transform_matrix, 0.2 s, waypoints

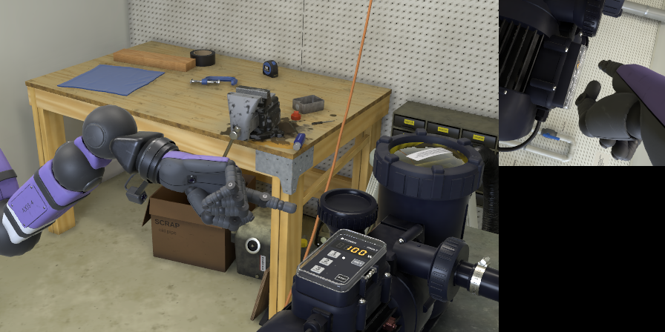R 672 15 268, 75 -48 -45, 58 81 11, 0, tips 31 80 83, 26 140 92, 6 29 74, -8 25 72, -18 28 75. Camera 1126 -612 734, -51 75 -43, 82 57 1
matrix: -0.312 0.584 0.750 0.672 0.342 0.805 -0.485 0.015 -0.887 0.105 -0.450 0.268; gripper: 0.000; thumb: 0.031 0.080 0.083; index: 0.026 0.140 0.092; middle: 0.006 0.029 0.074; ring: -0.008 0.025 0.072; little: -0.018 0.028 0.075

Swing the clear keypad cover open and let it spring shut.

matrix: -0.186 0.515 0.837 0.675 0.146 0.857 -0.495 -0.005 -0.972 0.030 -0.234 0.258; thumb: 0.032 0.080 0.083; ring: -0.009 0.026 0.068; little: -0.016 0.028 0.070
